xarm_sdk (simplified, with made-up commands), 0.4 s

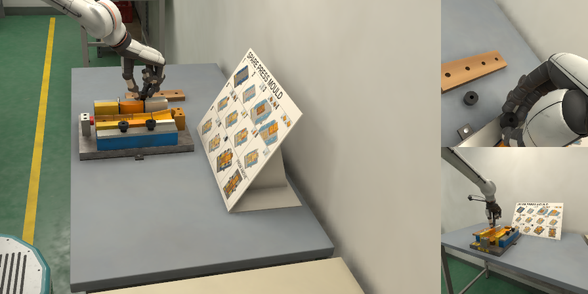R 665 33 104, 2 1 -100, 88 48 2, 18, tips 18 47 176, 34 86 178, 8 87 177, -14 57 88, -30 56 79. Base. Camera 516 -1344 750, 25 82 -52, 97 -25 6
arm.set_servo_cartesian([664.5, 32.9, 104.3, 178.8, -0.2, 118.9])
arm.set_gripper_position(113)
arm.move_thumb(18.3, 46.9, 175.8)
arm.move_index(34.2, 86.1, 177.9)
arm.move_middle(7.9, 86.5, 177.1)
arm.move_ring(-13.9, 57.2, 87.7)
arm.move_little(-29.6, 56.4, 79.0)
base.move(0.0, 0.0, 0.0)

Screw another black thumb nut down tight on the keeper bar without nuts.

arm.set_servo_cartesian([663.6, 34.3, 103.2, 178.7, 0.1, 99.9])
arm.set_gripper_position(7)
arm.move_thumb(26.9, 81.8, 161.6)
arm.move_index(30.5, 67.2, 171.3)
arm.move_middle(7.6, 70.0, 170.2)
arm.move_ring(-13.8, 58.6, 81.9)
arm.move_little(-29.9, 58.0, 74.5)
base.move(-0.1, -0.1, 0.0)
